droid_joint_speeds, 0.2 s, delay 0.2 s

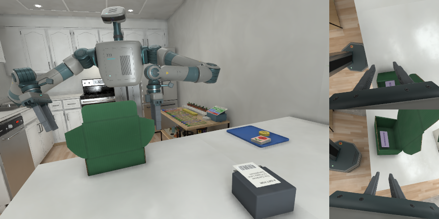R joints 36 51 -33 119 73 -88 -44, 550 -252 1109, 19 38 -91, 98 0 20, 35. L joints 62 47 -74 123 71 -95 -2, 490 216 1065, 1 0 -100, 97 26 1, 66. Torso joints 929. Base. Camera 1303 222 1325, -97 5 -22, 6 100 -6

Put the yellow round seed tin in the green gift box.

[0.00, 0.00, 0.00, -0.01, 0.00, 0.00, 0.00, 0.73, -0.17, 0.67, 0.09, -0.18, 0.11, 0.38, -0.77, 0.49, 0.000, 0.000, 0.000, 0.00]
